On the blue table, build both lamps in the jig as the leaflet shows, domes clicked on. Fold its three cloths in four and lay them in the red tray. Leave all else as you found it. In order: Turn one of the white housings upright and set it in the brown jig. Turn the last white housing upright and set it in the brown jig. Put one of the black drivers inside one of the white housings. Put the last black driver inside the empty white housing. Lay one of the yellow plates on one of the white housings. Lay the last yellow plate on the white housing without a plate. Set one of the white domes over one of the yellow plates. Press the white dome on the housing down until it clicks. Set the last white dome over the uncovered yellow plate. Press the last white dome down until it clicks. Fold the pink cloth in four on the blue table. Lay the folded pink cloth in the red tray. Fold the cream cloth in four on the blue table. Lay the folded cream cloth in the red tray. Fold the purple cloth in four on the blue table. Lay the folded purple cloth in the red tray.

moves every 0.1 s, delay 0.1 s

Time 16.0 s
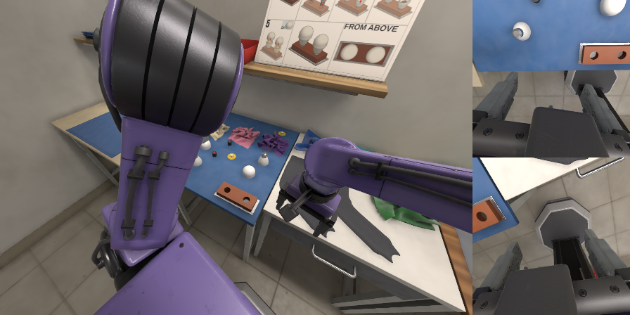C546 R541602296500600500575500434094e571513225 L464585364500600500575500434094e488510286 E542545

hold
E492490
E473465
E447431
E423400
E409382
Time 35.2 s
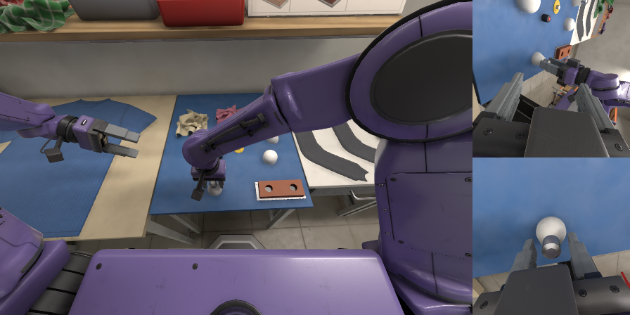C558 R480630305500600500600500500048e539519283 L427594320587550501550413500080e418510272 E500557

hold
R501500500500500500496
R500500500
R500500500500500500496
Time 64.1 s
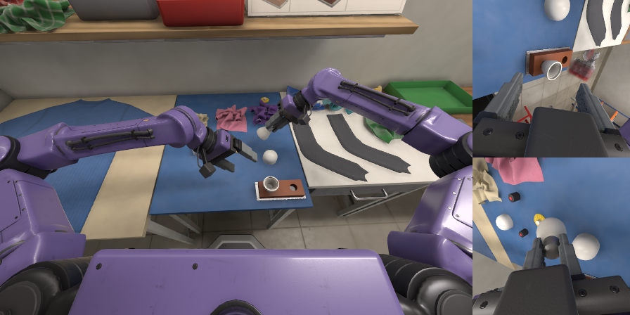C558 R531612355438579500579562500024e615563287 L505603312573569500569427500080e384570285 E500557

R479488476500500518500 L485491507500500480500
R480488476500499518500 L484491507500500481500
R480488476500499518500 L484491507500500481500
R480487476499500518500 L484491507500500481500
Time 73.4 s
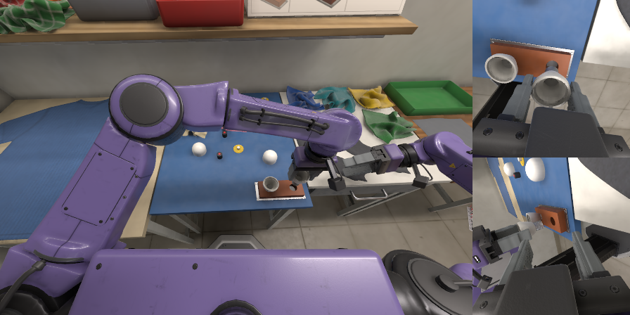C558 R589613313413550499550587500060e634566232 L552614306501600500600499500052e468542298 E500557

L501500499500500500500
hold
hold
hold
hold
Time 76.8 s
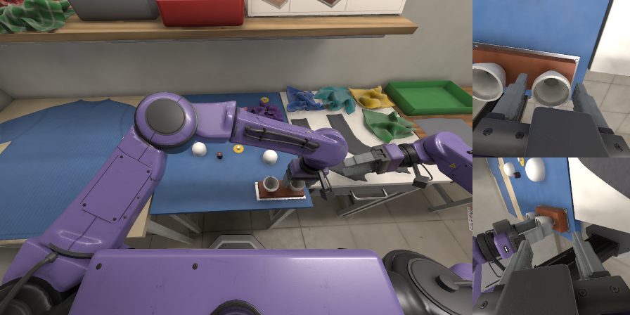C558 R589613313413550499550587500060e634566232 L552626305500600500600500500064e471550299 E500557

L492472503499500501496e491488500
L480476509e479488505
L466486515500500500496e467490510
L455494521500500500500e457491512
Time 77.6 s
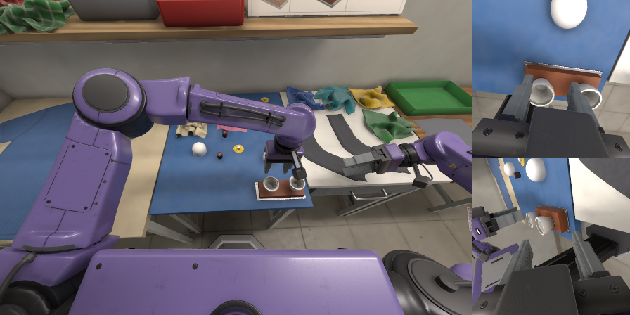C558 R589613313413550500550587500060e634566232 L531617315500600500600500500048e452543304 E500557

L449501524500500501497
L449501524e455502500
L450503524e456505499
L452509525e459510499
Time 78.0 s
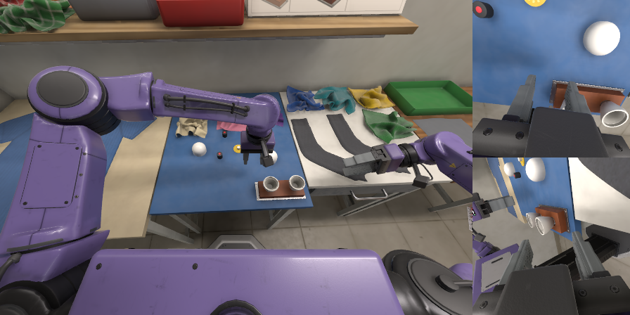C558 R589613313413550500550587500060e634566232 L511618324500600500600500500045e431544305 E500557

L454514527e463512498
L455519527e467515498
L456520528e469516497
L460519525
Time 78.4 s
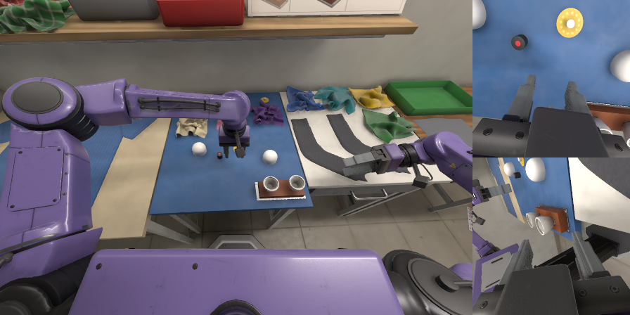C558 R589613313413550500550587500060e634566232 L497623332500600500600500500045e422547304 E500557

L464517523
L472513518
L480509513
L489505507
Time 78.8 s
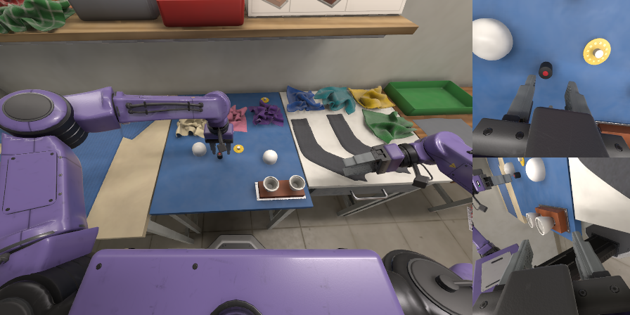C558 R589613313413550500550587500060e634566232 L484629340500600500600500500045e412552303 E500557

hold
hold
hold
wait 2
L500507500
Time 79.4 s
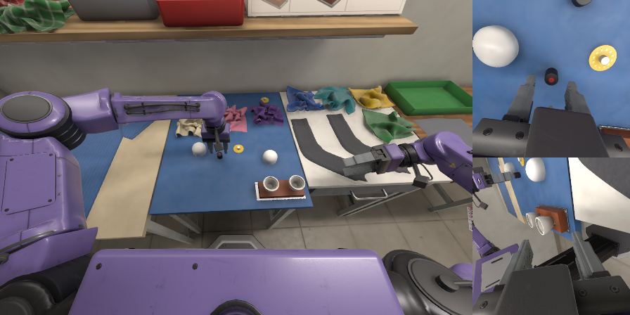C558 R589613313413550499550587500060e634566232 L483629341499600500600501500045e412553303 E500557

L500513500499500499500e499510502
L500519500e499513503
L500518501e500513503
L500513500
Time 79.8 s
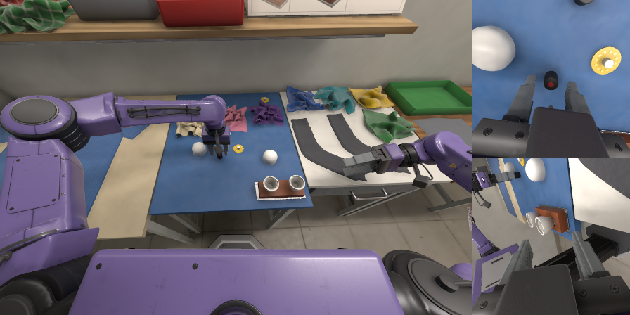C558 R589613313413550500550587500060e634566232 L483634341500600499600500500045e412556303 E500557

hold
hold
hold
hold
L500499500500499500497
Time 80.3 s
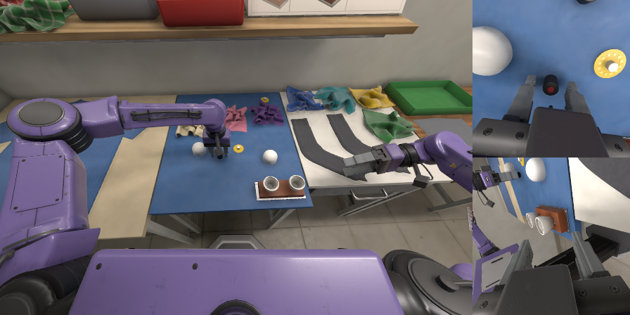C558 R589613313413550499550587500060e634566232 L483636341500600499600500500045e412557304 E500557

hold
L500500500500500500497
hold
L500500500500500500497
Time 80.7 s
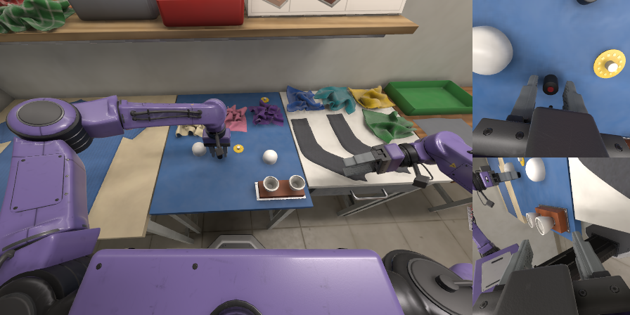C558 R589613313413550500550587500060e634566232 L483636341500600499600500501039e412557304 E500557

hold
L500500500500500500497
hold
L500500500500500500497
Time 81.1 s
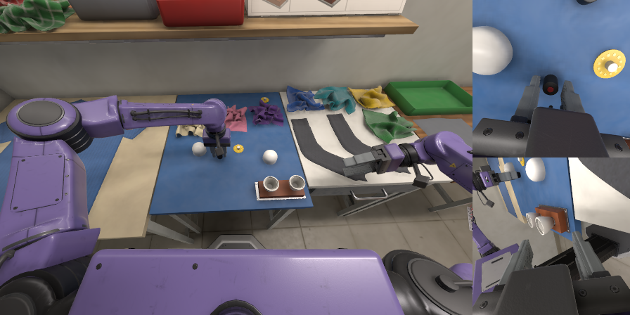C558 R589613313413550499550587500060e634566232 L483636341500600499600500501033e412557304 E500557

hold
L500500500500500500497
hold
L499500500500500500497
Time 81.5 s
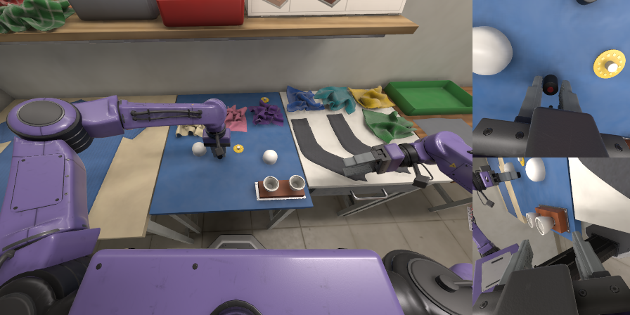C558 R589613313413550499550587500060e634566232 L483636341500600499600500501027e412557304 E500557

hold
L500499500500500500497
L500500500
L500500500500500500497
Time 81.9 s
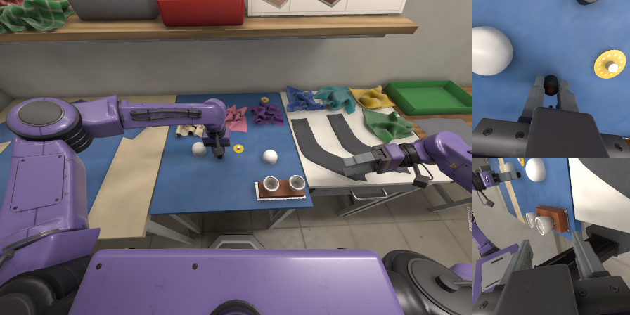C558 R589613313413550499550587500060e634566232 L483636341500600499600500501022e412557304 E500557

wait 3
L500493500
L500485500501500500500
L501473499
L504467497e499485496
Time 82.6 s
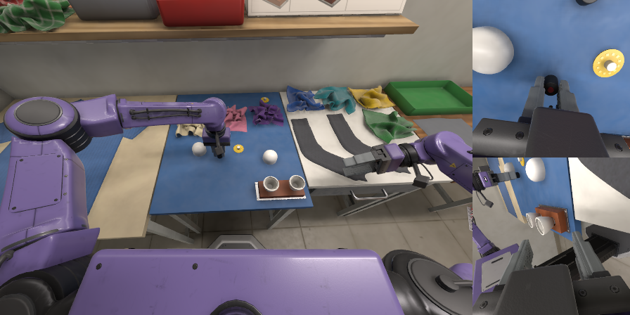C558 R589613313413550499550587500060e634566231 L483634341500600499600500501022e412555303 E500557

L517468489e507483498
L531475480e518485502
L543482473500501500500e528485505
L547484471e532486505
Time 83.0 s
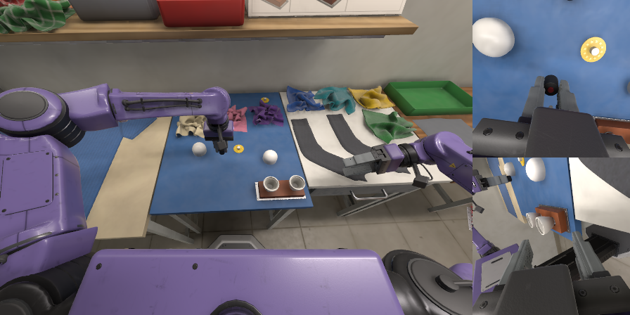C558 R589613313413550499550587500060e635566232 L490623337500600500600500501022e417548303 E500557

L548485470e534486504
L547485469e536486503
L547485469e538488502
L547485470
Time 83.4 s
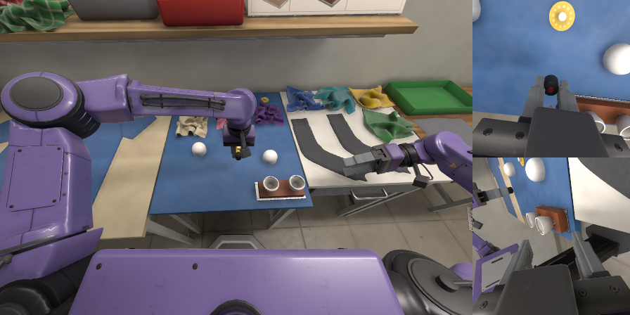C558 R589613313413550499550587500060e634566232 L504618328500600501600500500022e426545304 E500557

L549489472
L550492473e545493497
L552496475e547499497
L552498477e548502495
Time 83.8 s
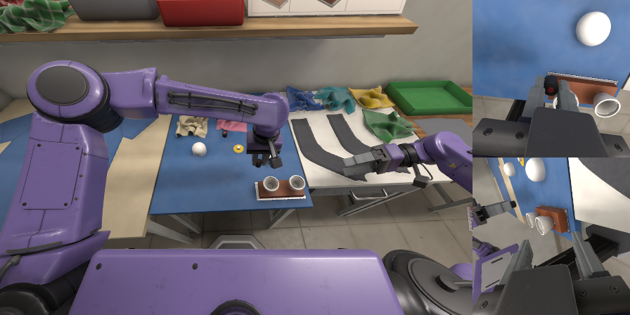C558 R589613313413550499550587500060e634566232 L524614317500600500600500500022e445541304 E500557

L553500478e550504492
L553501478e550506490
L549502480e546507488
L541503483e539508489
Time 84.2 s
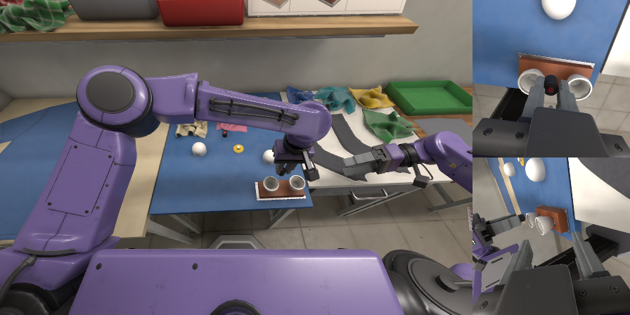C558 R589613313413550499550587500060e634566232 L542613309500600500600500500022e463542300 E500557

L527507489
L515510494
L505509498
hold
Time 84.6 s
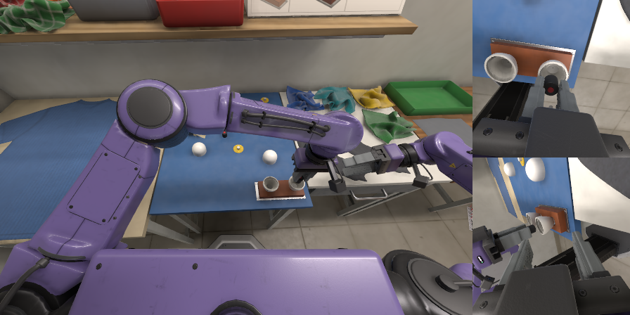C558 R589613313413550499550587500060e634566232 L552616305500600500600500500022e470545298 E500557

hold
hold
L500502501
L500504501
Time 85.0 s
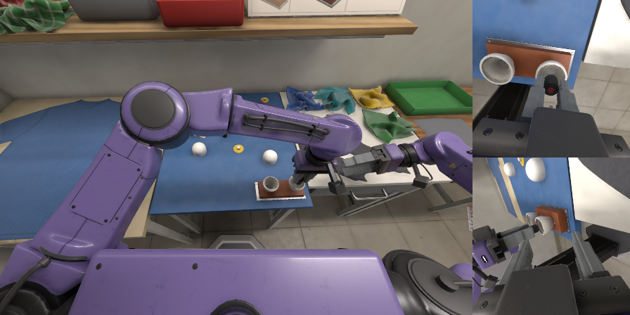C558 R589613313413550499550587500060e634566232 L552617305500600500600500500022e470545298 E500557

L500508501
L500510500
L500512500
L500512501
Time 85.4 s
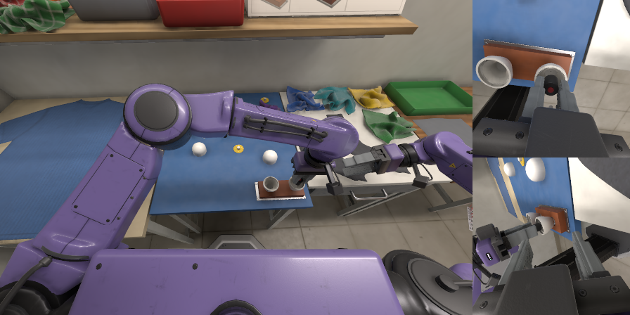C558 R589613313413550499550587500060e634566232 L552620305500600500600500500022e470546299 E500557

L500510501
L500507501
hold
L499501500
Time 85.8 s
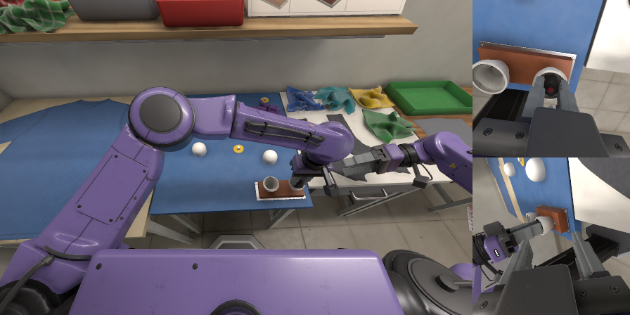C558 R589613313413550499550587500060e634566232 L552623305500600500600500500022e471548299 E500557

hold
hold
hold
L500500500500500500514
hold
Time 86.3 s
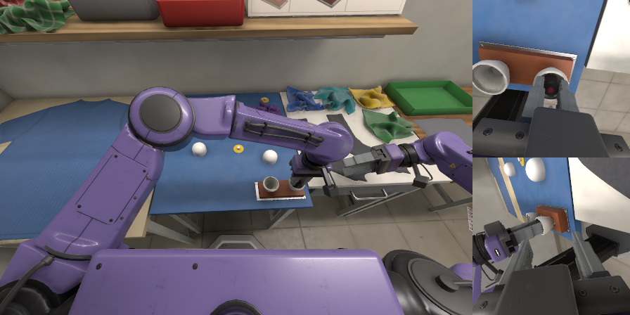C558 R589613313413550499550587500060e634566232 L552623305500600500600500500022e471548299 E500557

hold
hold
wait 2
L498495500
L496490502500499500506e494498502
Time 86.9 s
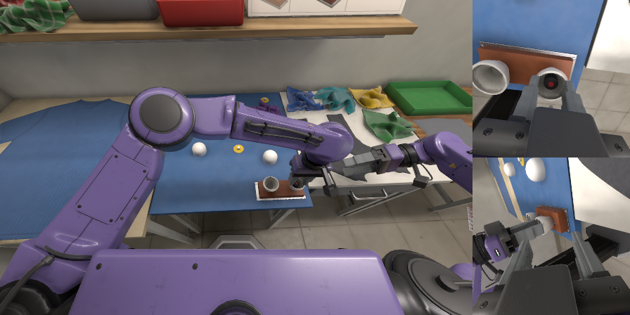C558 R589613313413550499550587500060e634566232 L552623305500600500600500500036e471547299 E500557

L488487507
L480489514
L469494522499500501500
L462499528e466498512
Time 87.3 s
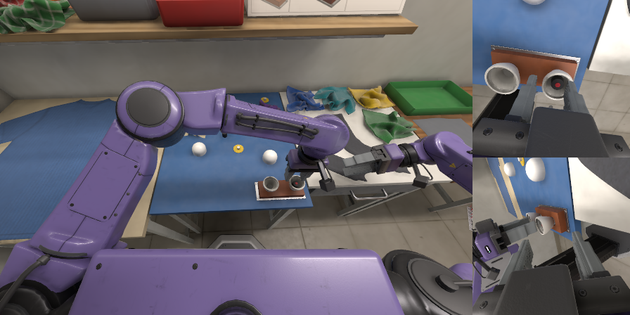C558 R589613313413550500550587500060e634566232 L546619310500600500600500501042e464545301 E500557

L457502531e461501513
L455502533e460503512
L455502533e460500508
L456502533e462501506
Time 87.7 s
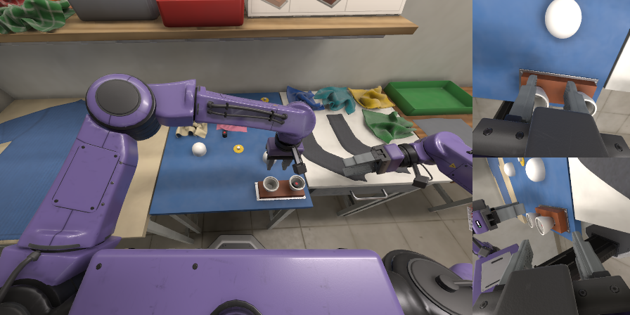C558 R589613313413550499550587500060e634566232 L531620321500600500600500501042e451546305 E500557

L457503533e464504505
L458504534e466508505
L461506537e471510504
L464508540e477510503
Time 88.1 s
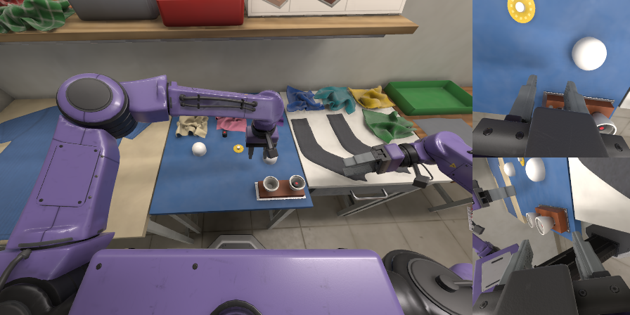C558 R589613313413550500550587500060e634566232 L516621333500600499600500501042e438548307 E500557

L467510541e482513503
L467510542e484514503
L467510543e486515503
L467511543e489516503
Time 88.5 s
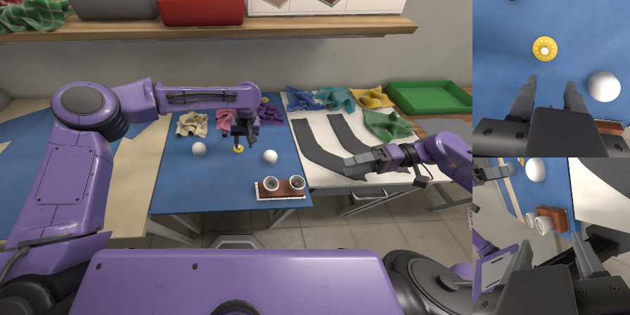C558 R589613313413550500550587500060e634566232 L504624347500600499600500501042e432553308 E500557

L467511542
L468511541
L470509539501500500500
L473508535
